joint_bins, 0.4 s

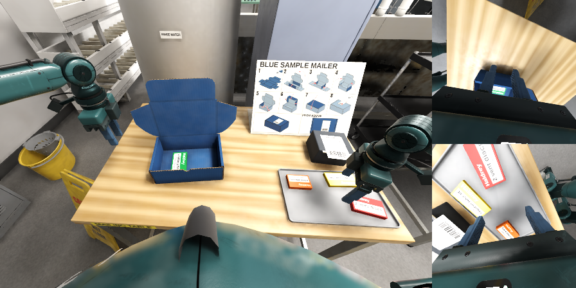R joints 78 90 -94 121 81 -75 -28, 331 -400 895, 3 1 -100, -86 51 -2, 84. L joints 96 50 -101 89 94 -84 -51, 508 279 961, -1 0 -100, 100 0 -1, 31. Torso joints 407. Base. Head -4 47. Camera 109 -6 1335, 68 -5 -73, -7 -100 0

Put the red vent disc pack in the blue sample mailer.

120 156 129 110 136 134 55 195 128 128 128 128 128 128 128 72 128 128 128 128 128 128
